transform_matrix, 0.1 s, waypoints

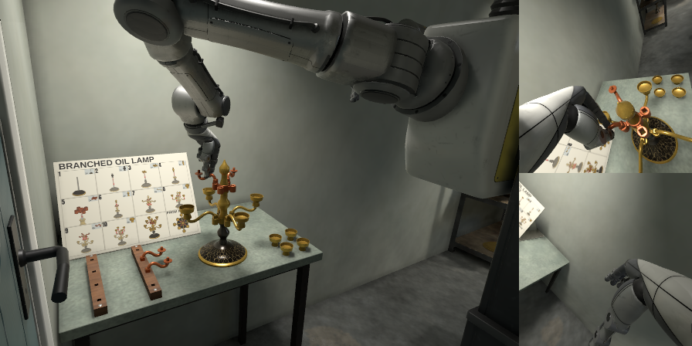R 585 -205 488, 0 -6 -100, 96 28 -2, 104, tips 9 -10 133, 25 112 135, 7 113 135, -11 113 131. L 577 396 262, -6 8 -99, -75 66 10, 0, tips 17 -41 134, 17 -61 135, 7 -49 68, -11 -46 60. Base. Camera -319 668 543, 86 -43 -28, -43 -90 5
right matrix: -0.277 0.961 0.002 0.585 0.959 0.277 -0.065 -0.205 -0.063 -0.016 -0.998 0.488; gripper: 0.104; thumb: 0.009 -0.010 0.133; index: 0.025 0.112 0.135; middle: 0.007 0.113 0.135; ring: -0.011 0.113 0.131
left matrix: -0.663 -0.746 -0.064 0.577 -0.749 0.658 0.082 0.396 -0.019 0.102 -0.995 0.262; gripper: 0.000; thumb: 0.017 -0.041 0.134; index: 0.017 -0.061 0.135; middle: 0.007 -0.049 0.068; ring: -0.011 -0.046 0.060
base: 0.000 0.000 0.000

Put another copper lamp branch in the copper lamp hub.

right matrix: -0.269 0.963 0.007 0.585 0.961 0.269 -0.059 -0.205 -0.058 -0.009 -0.998 0.488
left matrix: -0.663 -0.745 -0.067 0.577 -0.748 0.659 0.078 0.396 -0.014 0.101 -0.995 0.261; thumb: 0.016 -0.056 0.128; index: 0.020 -0.047 0.129; middle: 0.007 -0.048 0.068; ring: -0.011 -0.046 0.061
